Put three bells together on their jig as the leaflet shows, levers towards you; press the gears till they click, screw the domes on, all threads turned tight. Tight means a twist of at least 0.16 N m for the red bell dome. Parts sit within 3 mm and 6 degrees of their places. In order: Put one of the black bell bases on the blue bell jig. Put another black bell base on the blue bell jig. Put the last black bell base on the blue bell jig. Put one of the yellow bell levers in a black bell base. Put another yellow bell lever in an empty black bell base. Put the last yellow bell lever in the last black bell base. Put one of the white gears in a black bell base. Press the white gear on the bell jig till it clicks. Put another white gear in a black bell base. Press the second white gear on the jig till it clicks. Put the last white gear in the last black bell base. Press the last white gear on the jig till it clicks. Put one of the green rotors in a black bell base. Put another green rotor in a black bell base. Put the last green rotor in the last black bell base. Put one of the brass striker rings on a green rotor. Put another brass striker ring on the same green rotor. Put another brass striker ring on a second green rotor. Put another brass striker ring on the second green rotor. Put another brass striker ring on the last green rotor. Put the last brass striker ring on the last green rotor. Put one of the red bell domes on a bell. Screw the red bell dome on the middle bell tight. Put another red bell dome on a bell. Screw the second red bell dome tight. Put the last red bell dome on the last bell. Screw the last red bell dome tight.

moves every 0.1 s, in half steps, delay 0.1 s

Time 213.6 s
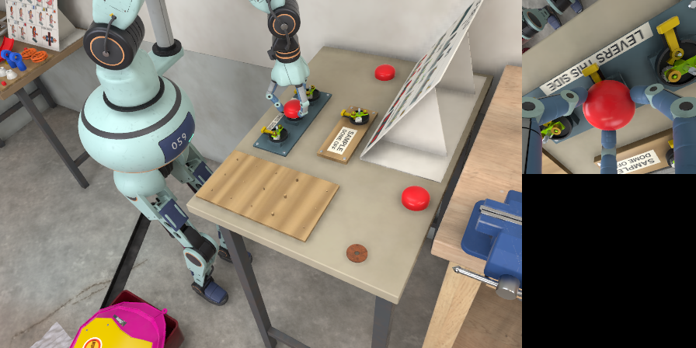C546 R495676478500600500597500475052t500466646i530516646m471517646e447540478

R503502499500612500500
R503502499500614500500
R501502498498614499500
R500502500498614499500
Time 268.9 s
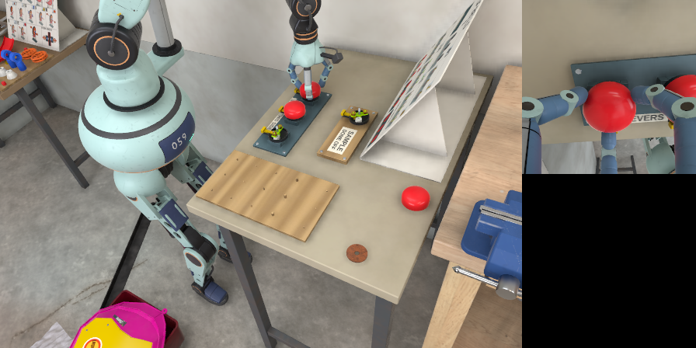C546 R507677497501600500409501458055t500465646i531518646m469518646e454545488

R500500500500448500500t500497500i503501500m498502500
R500500500500408500500i502501500
R500500500500390500500
R500500500500386500500t500499500
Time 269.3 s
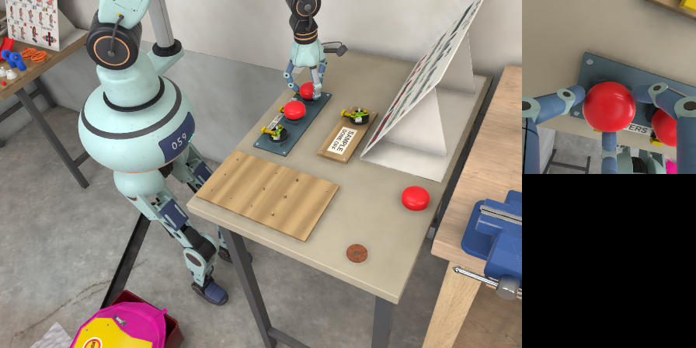C546 R507677497501600500447500415060t500462646i533519646m467519646e454545488

R500500500500388500500t500498500i501501500m499500500
R500500500499386502500
R500500500499388502500t500499501m499500501
R500500500502388501500
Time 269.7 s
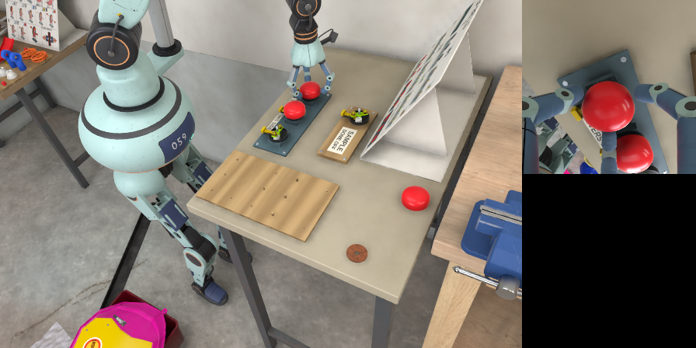C546 R507677497500600500540500408063t500461646i534519646m466520646e454545488

R501500498502388501500
R501498498500386500500
R500500500500386500500
R499500502500386500500
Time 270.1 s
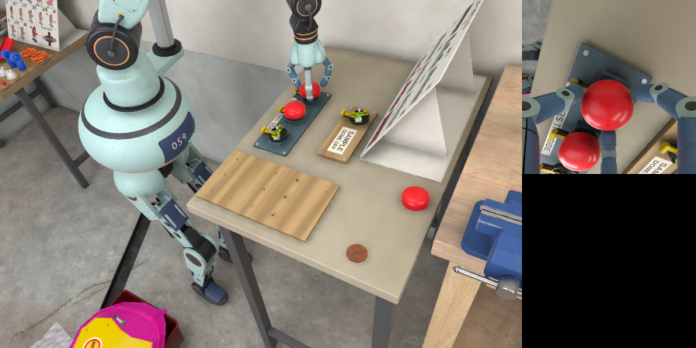C546 R507677497501600500592500461063t500461647i534519646m466520647e454545487

R500500500500388500500
R500500500500388500500
R500500500500384500500
R500500500499386502500
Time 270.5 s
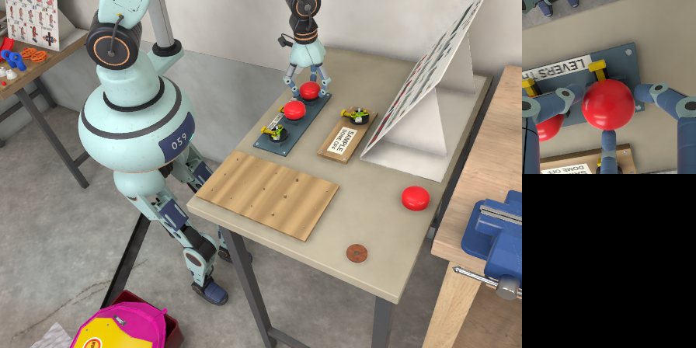C546 R507677497501600500590499544063t500461647i534519646m466520647e454545487

R500500500499386502500
R500500500500386500500
R500498500500388500500
R500498500500386500500
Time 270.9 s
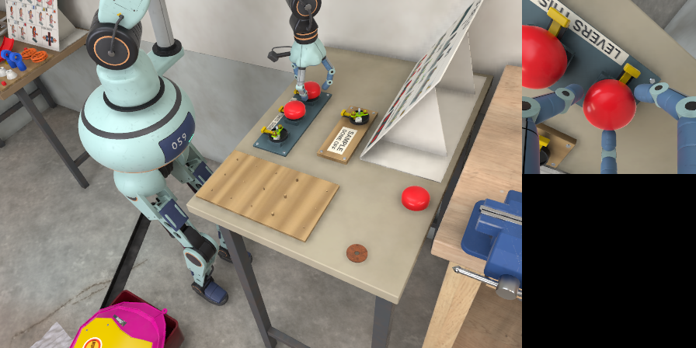C546 R507677497500600500524500597063t500461647i534519646m466520647e454545488

R500500500500388500500
R500500500500386500500
R500500500500386500500
R500500500500386500500
